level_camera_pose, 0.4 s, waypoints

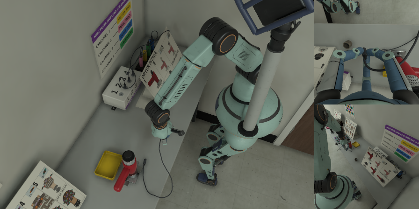R 35 1100 613, 13 99 10, -78 16 -60, 6, tips 0 -17 145, 7 3 144, -7 4 145. Base. Camera 1276, 0 81 59, 100 0 0
R509775403513599510422516440006t500500500i500500500m500500500 B500500500

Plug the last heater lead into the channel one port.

R499749429508600505409509459000t500517490i484489488m516487488
